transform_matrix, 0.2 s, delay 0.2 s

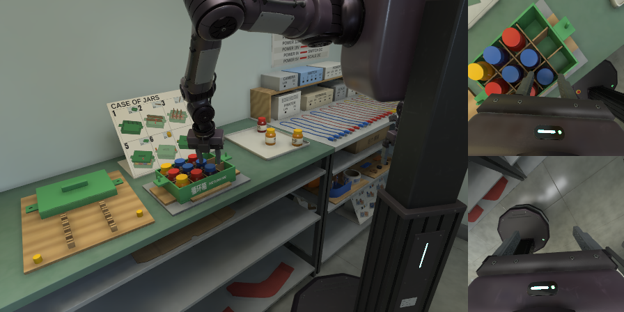R 285 -244 805, 0 0 -100, 0 -100 0, 110. L 234 505 911, 34 -8 -94, -25 -97 0, 49. Base. Camera -658 542 1349, 89 -12 -43, -15 -99 -4
right matrix: 1.000 0.000 -0.002 0.285 0.000 -1.000 -0.002 -0.244 -0.002 0.002 -1.000 0.805; gripper: 0.110
left matrix: 0.907 -0.253 0.337 0.234 -0.239 -0.967 -0.084 0.505 0.347 -0.004 -0.938 0.911; gripper: 0.049
base: 0.000 0.000 0.000

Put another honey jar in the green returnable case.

right matrix: 1.000 0.000 -0.002 0.285 0.000 -1.000 -0.002 -0.245 -0.002 0.002 -1.000 0.805
left matrix: 0.906 -0.254 0.337 0.261 -0.240 -0.967 -0.085 0.469 0.347 -0.004 -0.938 0.966
